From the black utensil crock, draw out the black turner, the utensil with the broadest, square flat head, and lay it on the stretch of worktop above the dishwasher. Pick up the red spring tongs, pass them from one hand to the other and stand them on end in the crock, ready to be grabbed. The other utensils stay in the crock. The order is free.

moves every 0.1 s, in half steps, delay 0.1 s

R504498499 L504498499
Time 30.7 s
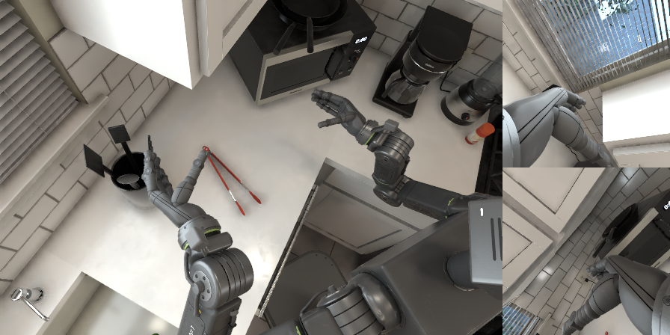C565 R557652358400498500500509600081t513490603i518589604m503590605r489590602l476588586e636718333 L481615303507485599592463488081t513510603i518411604m503411605r489410602l476412586e494672211

hold
Li501500500r500509501l500502501
Lm501500500r500536496l502520506
Li502500500m502500500r502554473l505545497
Lr502546457l506553474
Lr502523461l504535460
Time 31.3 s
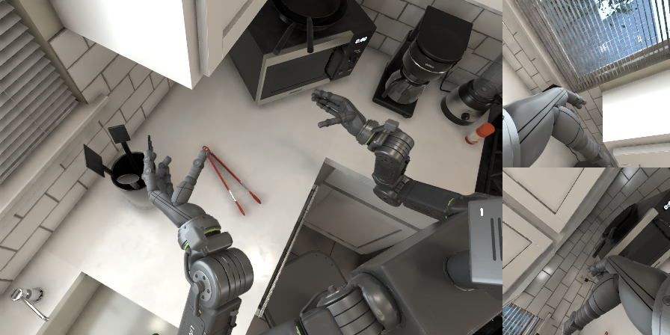C565 R557652358400498500500509600081t513490603i518589604m503590605r489590602l476588586e636718333 L481615303507485599592463488081t513510603i519411604m505411605r490455590l479444590e494672211

Lr501504478l502513467
Ll500499485
Lr500500498l500499496
Lr500500498
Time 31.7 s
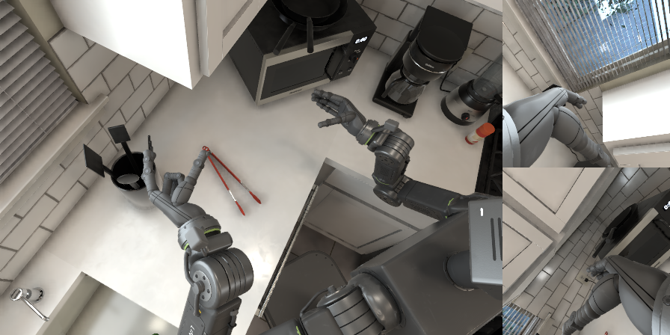C565 R557652358400498500500509600081t513490603i518589604m503590605r489590602l476588586e636718333 L481615303507485599592463488081t513511603i520411604m505411605r492467558l482467551e494672211

Ri501500500r500491501l500498501 Lr500500497l500500498
Rm501500500r500464495l502480506 Lr500500498
Ri502500500m502500500r502446473l505455497
Rr502455456l506447474
Rl504465460
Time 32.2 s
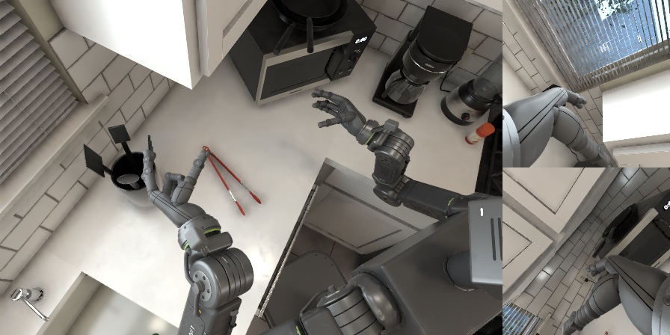C565 R557652358400498500500509600081t513490603i519589604m505590605r490545589l479556590e636718333 L481615303507485599592463488081t513511603i520411604m505411605r492467556l482467550e494672211

Rl502487467
Rl500501485
Rr500500498l500501496 Li500501500
Rr500500498l500501498 L496504499498498501500t500494501i500509501m500506500
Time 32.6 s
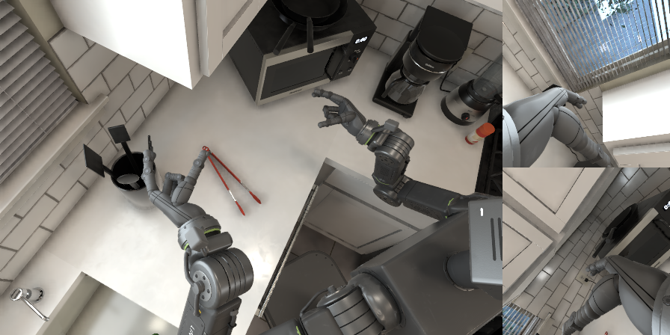C565 R557652358400498500500509600081t513489603i520589604m505590605r491533559l482533552e636718333 L481615303507485599592463488081t513511603i520411604m505411605r492467556l482467550e494672211

Rr500500496 L484512502496498499500t500489501i500514501m500512500
Rr500500498 L462526506491494498500t500489501i500514501m500512500
Rr500500498 L437544511484490496500t500487500i500512500m500512500
L417560515478488496500t500488500i500511500m500512500
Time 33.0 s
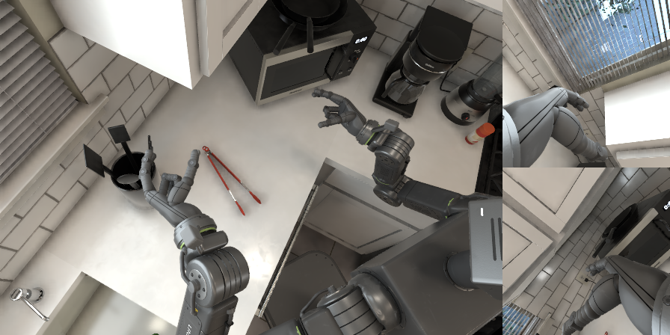C565 R557652358400498500500509600081t513489603i520589604m505590605r491533556l482533550e636718333 L477618304505488599592462491064t513500605i520425606m505422605r492467556l482467550e494672211

L403572517472486497500t500487500i500511500m500512500
L397578516469484500500t500489500i500505500m500511500
L396582515465484501500t500496500i500505500m500505500
L396584513464484504500t500497500m500504500
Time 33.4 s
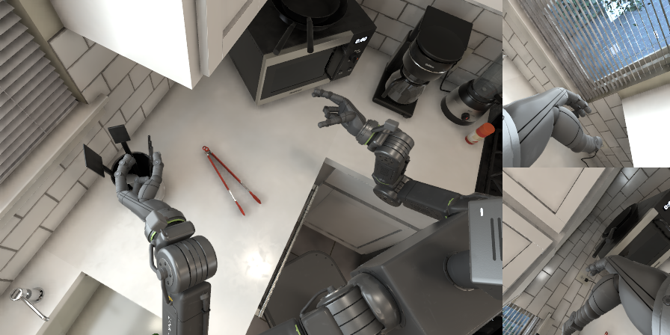C565 R557652358400498500500509600081t513489603i520589604m505590605r491533556l482533550e636718333 L460630307497503600592460503038t513486605i520436606m505436605r492467556l482467550e494671211

L399586512460486505500t500500499i500502500m500501500
L401588509458486507500t500491499i500505499m500505499r500499498l501500499
L403588509455486510500t500498500i500500499m500501500r500499500l501500500
L408586507456486512500t500495499i500503499m500503499r500500499
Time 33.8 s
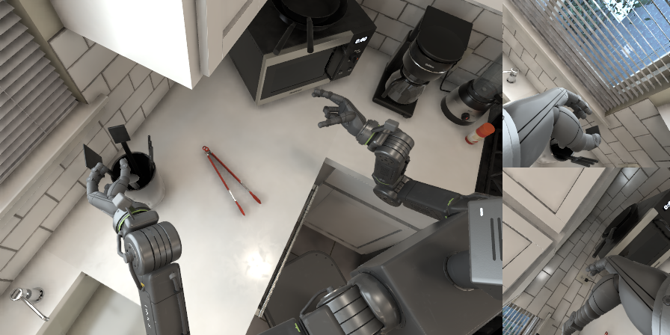C565 R557652358400498500500509600081t513489603i520589604m505590605r491533556l482533550e636718333 L445643309491521597592464517033t513484604i520439605m505438605r492466556l482467550e493667211

L414582505454488515500t500502500i500498500m500499500r500500501l500500501
L430570503461490515500
L448552500470492512500i500498501
L469532500479494508500t500501501
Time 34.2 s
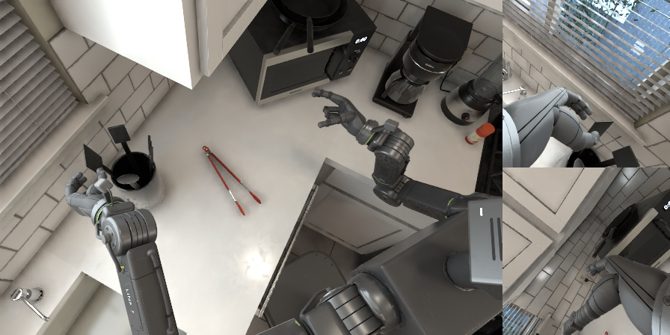C565 R557652358400498500500509600081t513489603i520589604m505590605r491533556l482533550e636718333 L428659310481545587593478531030t513482604i520439605m505439605r492466556l482467550e491653214

L485516500
L498504499
hold
hold
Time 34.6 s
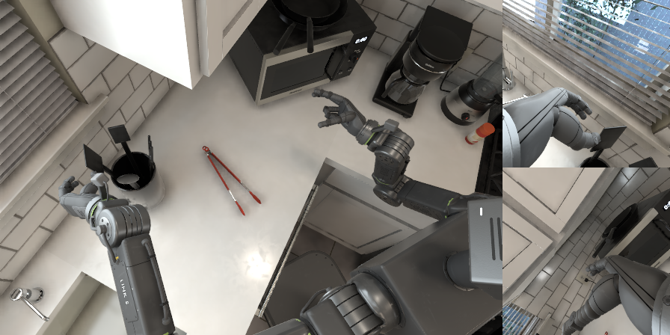C565 R557652358400498500500509600081t513489603i520589604m505590605r491533556l482533550e636718333 L425662310479550584592483534031t513483605i520439606m505439605r492466556l482467550e491650215

hold
hold
hold
L506496498
L508496498
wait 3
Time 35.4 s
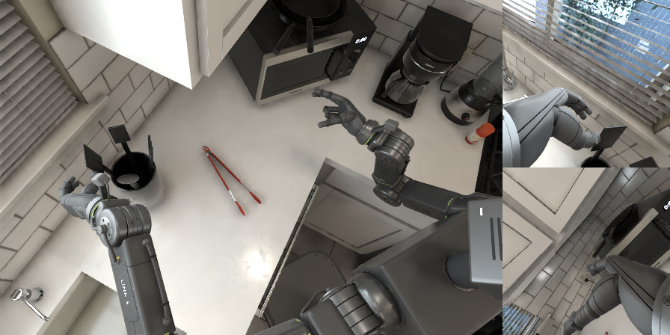C565 R557652358400498500500509600081t513489603i520589604m505590605r491533556l482533550e636718333 L426662310479551584592483534031t513483605i520439606m505439605r492466556l482467550e491651215

L504502505500504500500
L502508516500506500500
L502518531500510500500
L500526544498512501500t500496500i500504500m500502501e494464531
L500526546498510501500t500494500i500506500m500504501e494460537
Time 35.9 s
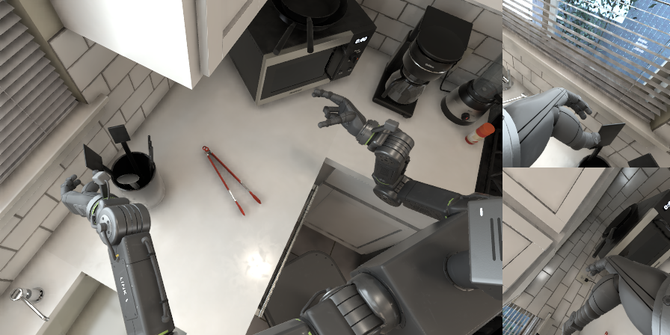C565 R557652358400498500500509600081t513489603i520589604m505590605r491533556l482533550e636718333 L425664313482551584593482531031t513483605i520439606m505439605r492466556l482467550e490647217

L499524542
L500516529501504502500t500499500i500501500m500501500
L501510518t500494499i500503499m500504499r500500499l500500499
Lt500499500i500501500l501500500
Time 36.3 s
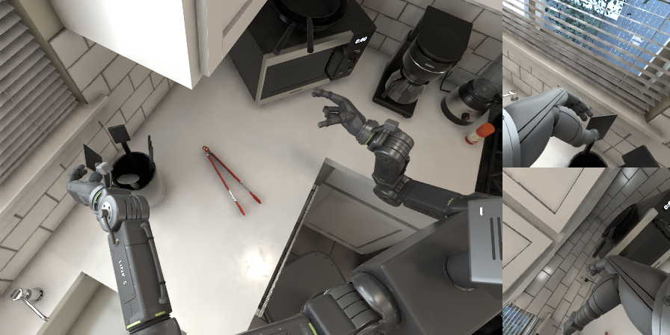C565 R557652358400498500500509600081t513489603i520589604m505590605r491533556l482533550e636718333 L425669320485551585595483527022t513478605i520444606m505442606r492466556l482467550e489642222

Lt500495499i500504499l500500499
Lt501490497i499506499m500505498r500500498l500500498
Lt500498500i500502500m500502500r500500501l500500501
Lt500498501i500503501m500504501r500500501l500500501
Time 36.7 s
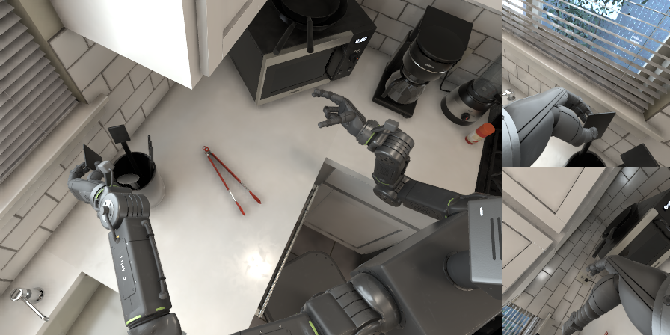C565 R557652358400498500500509600081t513489603i520589604m505590605r491533556l482533550e636718333 L425669320485551585595483527010t513470603i519449605m505447604r492466554l482467549e489642223

Li501502501
Lt500498500i500504500m500504500
Lt500496500i500506500m500505500
Lt500495500i500506500m500505500
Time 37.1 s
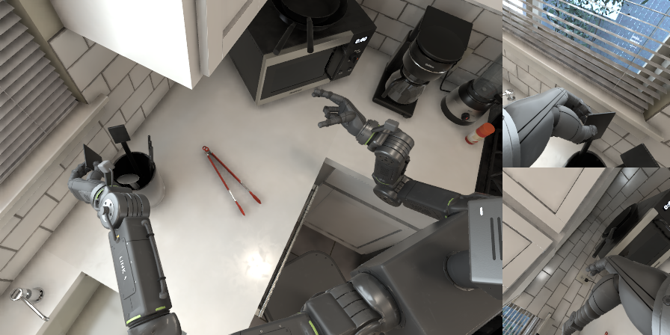C565 R557652358400498500500509600081t513489603i520589604m505590605r491533556l482533550e636718333 L425669320485551585595483527007t513470604i520451605m505451605r492466556l482467550e489642223

Li500506500m500505500
Lt499500500
Lt500493497i499504498m500503498r500500499l500500499
Lt501485494i498506497m500505497r500500497l500500498
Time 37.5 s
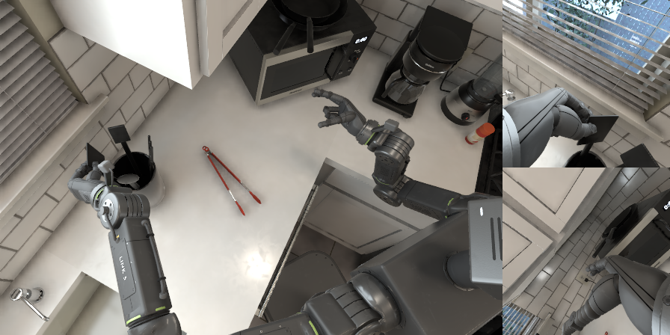C565 R557652358400498500500509600081t513489603i520589604m505590605r491533556l482533550e636718333 L425669320485551585595483527002t513469605i520456606m505455606r492466556l482467550e489642223

Lt502480491i498507496m499507495l501500498
Lt502482492i498508496m499507496l501500498
Li498509496m499508496r500500498l501499498
Lt503484494r500500498
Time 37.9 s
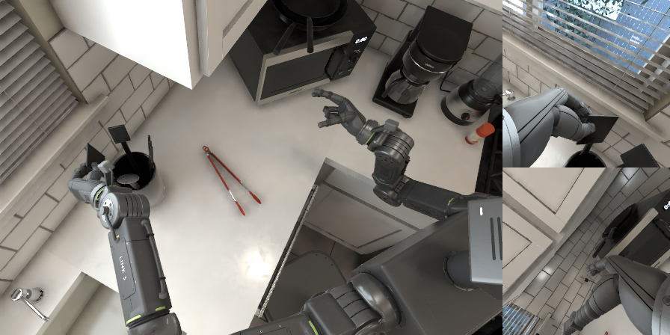C565 R557652358400498500500509600081t513489603i520589604m505590605r491533556l482533550e636718333 L425669320485551585595483527000t512466604i520455605m505454605r492466553l482467548e489642223

Lr500500498l500500498
hold
Lt503483493r500500498l500500498
hold
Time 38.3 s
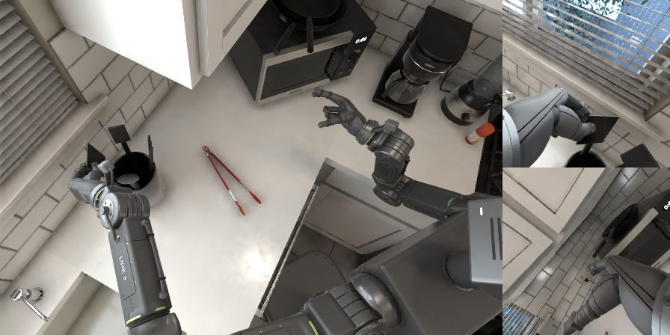C565 R557652358400498500500509600081t513489603i520589604m505590605r491533556l482533550e636718333 L425669320485551585595483527000t513467604i521456605m505454605r492466550l482466545e489642223

L504496499
L504492499r500499498l500499498
L501484498
L499474496
L499466496
L499468496r499499499
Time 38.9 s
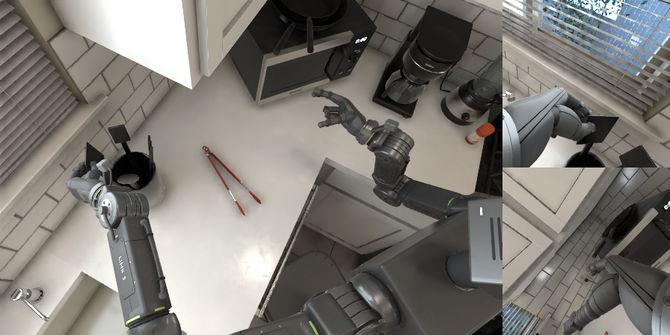C565 R557652358400498500500509600081t513489603i520589604m505590605r491533556l482533550e636718333 L424667320485551585595483527000t513467604i521456605m505454605r492465548l482465543e490641223

L501474498
L502482499
hold
hold
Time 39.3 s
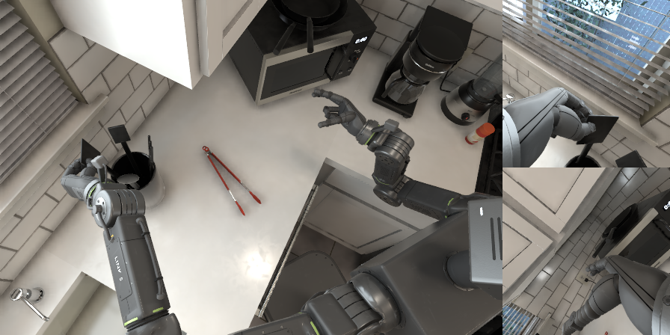C565 R557652358400498500500509600081t513489603i520589604m505590605r491533556l482533550e636718333 L424663320485551585595483527000t513467604i521456605m505454605r491465547l482465543e490640223

hold
L503498497
hold
L503492497
L503482497
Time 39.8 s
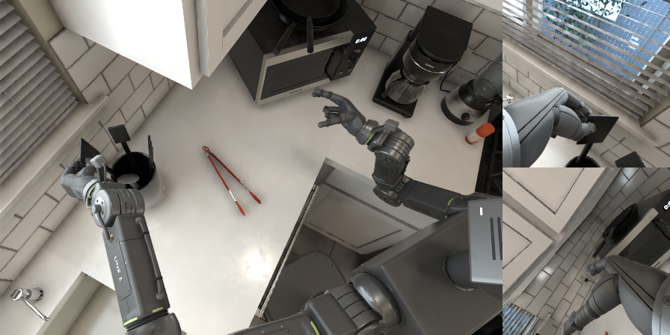C565 R557652358400498500500509600081t513489603i520589604m505590605r491533556l482533550e636718333 L424663320485551585595483527000t513467604i521456605m505454605r491465547l482465543e490640223

L503462497
L507442496501500502500
L517426495502500506500
L531418493503498510500
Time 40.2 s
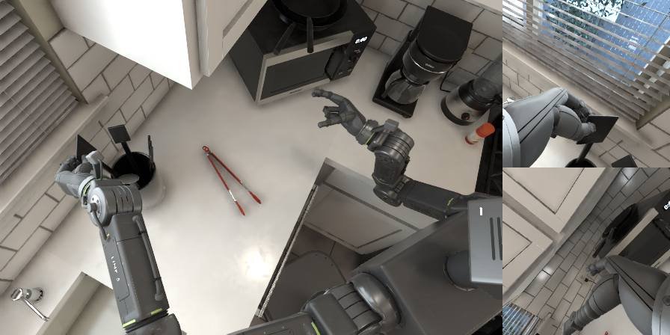C565 R557652358400498500500509600081t513489603i520589604m505590605r491533556l482533550e636718333 L424655319484551585595484527000t513467604i521456605m505454605r491465547l482465543e490638223

L548420493502498516500
L560426493503498520500
L573436494504498522500
L579444494504498522500
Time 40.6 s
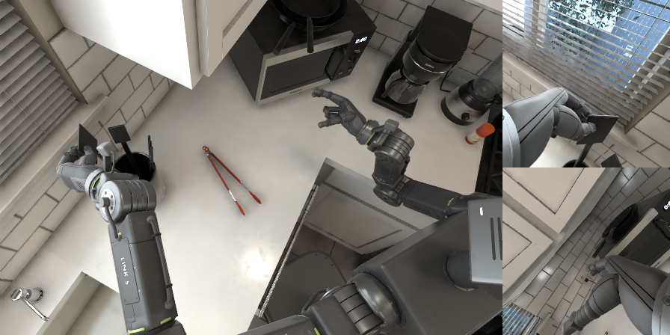C565 R557652358400498500500509600081t513489603i520589604m505590605r491533556l482533550e636718333 L432643319479548585596493528000t513467604i521456605m505454605r491465547l482465543e491638219

L583448491505496524500
L582448489506498523500
L579444486506498521500
L574438483507500519500
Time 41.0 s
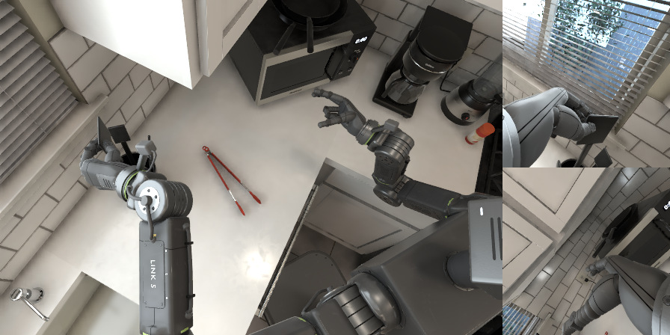C565 R557652358400498500500509600081t513489603i520589604m505590605r491533556l482533550e636718333 L445634317471542586595504530000t513467604i521456605m505455605r491465547l482465543e492641216

L568434477509500516500
L561430473510500514500
L561438464510500506500
L563456457509498493500
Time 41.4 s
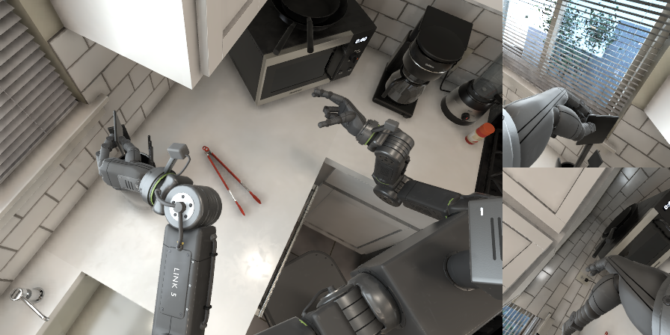C565 R557652358400498500500509600081t513489603i520589604m505590605r491533556l482533550e636718333 L455624313468535588595510530000t513467604i521456605m505455605r491465547l482465543e492643214

L560478456507498481500t504483493i497510496r500499499
L552496465504498476500e508496483
L544508471503498474500e517476472
L540518472501498473500e525464462
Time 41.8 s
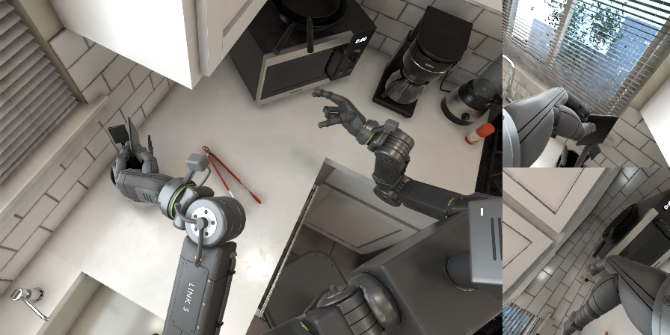C565 R557652358400498500500509600081t513489603i520589604m505590605r491533556l482533550e636718333 L464622307471536589595499531000t513467604i520456605m505455605r491464547l482465543e493644211

L546536462499496461500e535456453
L552554454498494449500e541458445
L552572448498492440500e551454438
L546586448497492437500e562448433
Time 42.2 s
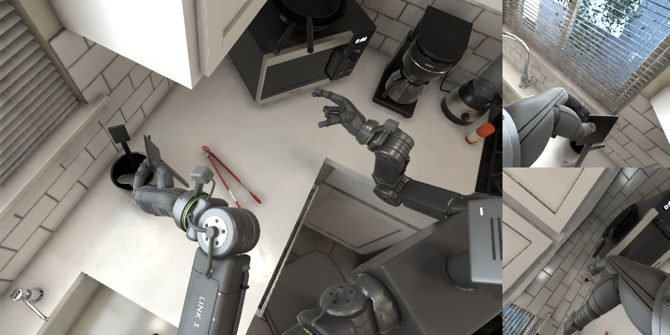C565 R557652358400498500500509600081t513489603i520589604m505590605r491533556l482533550e636718333 L471630301479542588591475534000t513467604i520456605m505455605r491464547l482465543e499637203

L536598450497492437500e570444437
L527606455495492437500e572440445
L517612458495492439500e558456461
L511614459496490441500e537480475
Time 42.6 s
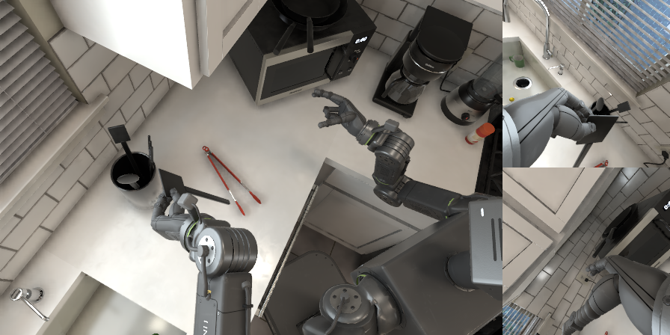C565 R557652358400498500500509600081t513489603i520589604m505590605r491533556l482533550e636718333 L476647294491549587575446538000t513467604i520456605m505455605r491464547l482465543e510628193

L504618463494490441500
L500622465495492443500
L497624468493492446500
L495626468494492448500
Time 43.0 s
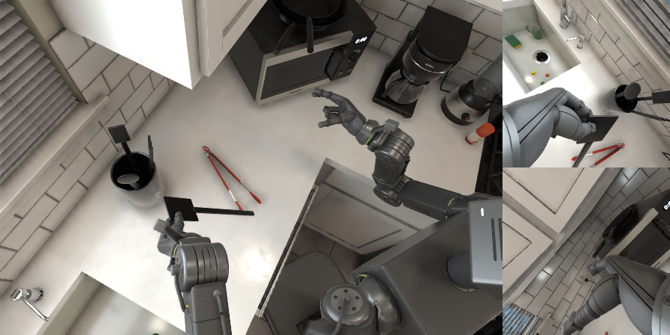C565 R557652358400498500500509600081t513489603i520589604m505590605r491533556l482533550e636718333 L477668288503552585552426543000t513467604i520456605m505455605r491464547l482465543e512630190

L492626471494492448500
L492628471494492448500
L490630472494492448500
L490630472492492450500
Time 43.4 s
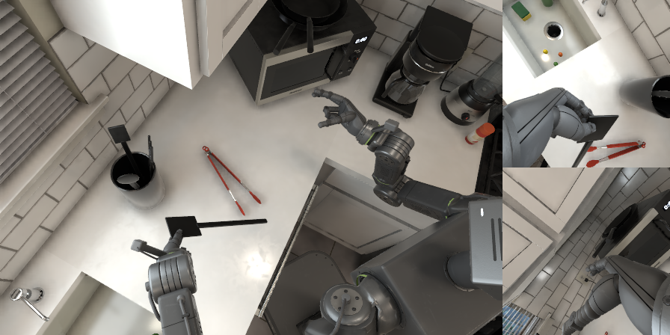C565 R557652358400498500500509600081t513489603i520589604m505590605r491533556l482533550e636718333 L475689284516552584526416547000t513467604i520456605m505455605r491464547l482465543e509634192

L492632471493492452500
L494632471493492454500
L497634474496492457500
L502632477496494464500
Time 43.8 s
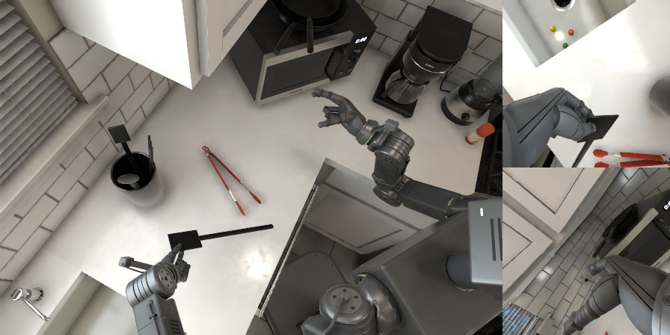C565 R557652358400498500500509600081t513489603i520589604m505590605r491533556l482533550e636718333 L474708280525549583503413550000t513467604i520456605m505455605r491464547l482465543e504639195

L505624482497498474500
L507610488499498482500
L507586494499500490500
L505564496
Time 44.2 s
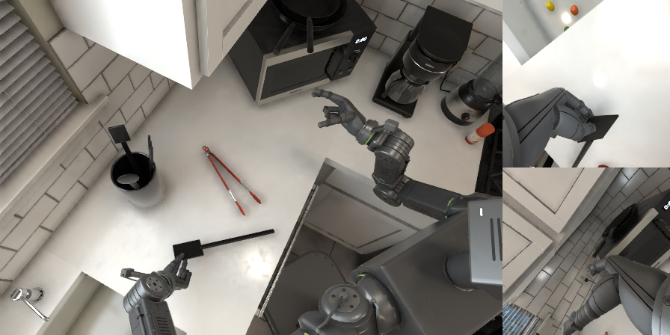C565 R557652358400498500500509600081t513489603i520589604m505590605r491533556l482533550e636718333 L474730277531545584488414550000t513467604i520456605m505455605r491464547l482465543e497648202

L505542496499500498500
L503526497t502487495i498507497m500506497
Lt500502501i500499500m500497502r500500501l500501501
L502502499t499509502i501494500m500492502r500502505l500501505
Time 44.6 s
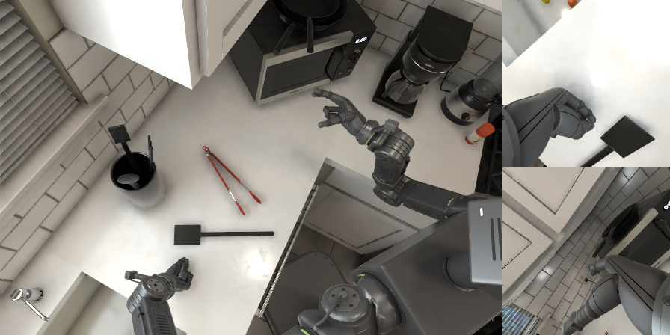C565 R557652358400498500500509600081t513489603i520589604m505590605r491533556l482533550e636718333 L474736277532545584487415551000t514462603i520456605m505458604r491464547l482465543e496651204

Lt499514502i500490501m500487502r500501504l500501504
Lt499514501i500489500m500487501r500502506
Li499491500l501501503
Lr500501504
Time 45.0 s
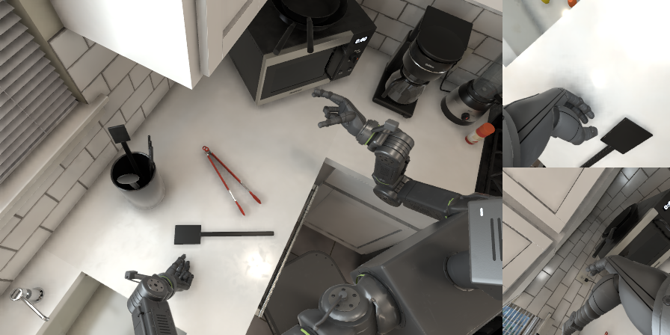C565 R557652358400498500500509600081t513489603i520589604m505590605r491533556l482533550e636718333 L474736277532545584487415551018t513476605i520446605m505445605r491466553l482467547e496651204

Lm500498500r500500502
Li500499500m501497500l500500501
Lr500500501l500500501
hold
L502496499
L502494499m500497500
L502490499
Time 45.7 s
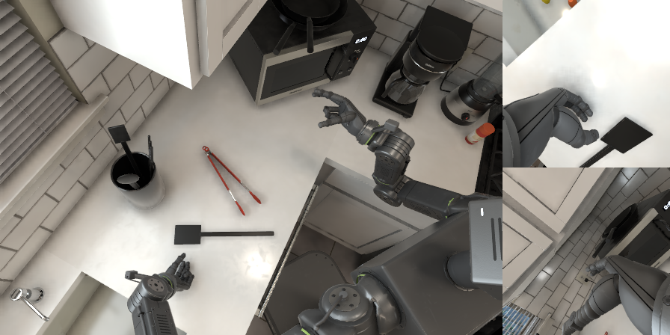C565 R557652358400498500500509600081t513489603i520589604m505590605r491533556l482533550e636718333 L474735277532545583487415551022t513478604i520443605m506444605r491466556l482468550e496651204

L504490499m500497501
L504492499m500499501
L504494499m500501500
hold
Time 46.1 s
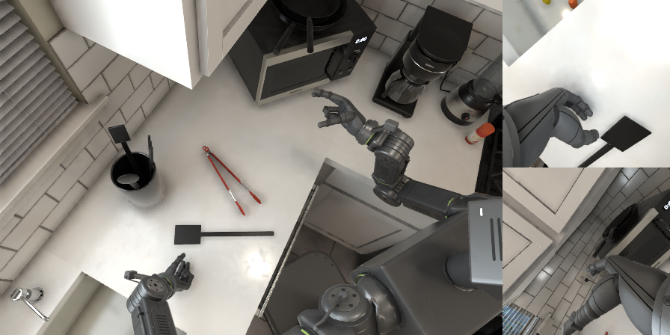C565 R557652358400498500500509600081t513489603i520589604m505590605r491533556l482533550e636718333 L474734277532545583487415551024t513478604i520443605m506441606r491466556l482468550e496650204

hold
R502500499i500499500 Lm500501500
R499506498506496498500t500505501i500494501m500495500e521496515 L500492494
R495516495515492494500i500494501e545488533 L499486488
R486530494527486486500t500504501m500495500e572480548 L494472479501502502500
